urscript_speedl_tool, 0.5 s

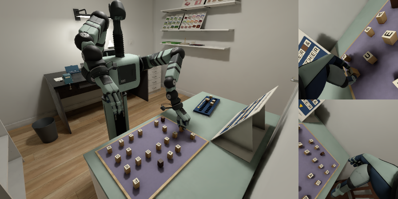R -137 259 467, 0 100 0, 66 0 -75, 81, tips 13 -10 103, 18 89 104, 3 90 105, -11 90 102. L 190 517 657, 0 100 1, -70 0 71, 7, tips 13 -24 104, 14 -51 105, 5 -37 59, -8 -34 53. Base. Camera 561, 0 45 89, 100 1 0

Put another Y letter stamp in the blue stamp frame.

speedl(in_tool([0.000, 0.000, 0.000, 0.00, 0.00, 0.00]), a=5) # right
rq_move(0) # right
set_thumb([0.000, 0.000, 0.000]) # right
set_index([0.000, 0.000, 0.000]) # right
set_middle([0.000, 0.000, 0.000]) # right
set_ring([0.000, 0.000, 0.000]) # right
speedl(in_tool([-0.131, 0.005, -0.089, 0.00, 0.00, -0.02]), a=5) # left
rq_move(255) # left
set_thumb([0.000, -0.004, -0.001]) # left
set_index([0.001, 0.003, 0.000]) # left
set_middle([0.000, 0.000, -0.006]) # left
set_ring([0.000, 0.000, -0.006]) # left
set_base([0.000, 0.000, 0.000])
